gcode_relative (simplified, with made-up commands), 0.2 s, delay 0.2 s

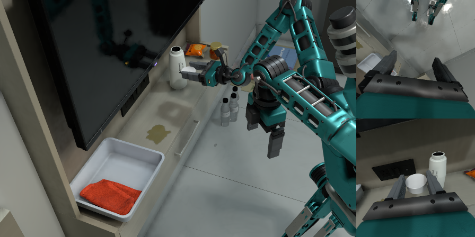R 314 -635 966, 64 -75 -16, -76 -65 1, 54. L 341 -63 1157, 0 0 -100, 0 100 0, 94. Camera 766 567 1946, -23 -69 -69, -93 36 -5

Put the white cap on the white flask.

T1 G91 G1 X-20.0 Y-15.5 Z16.0 A-0.5 B-0.3 C-1.5 S41.5
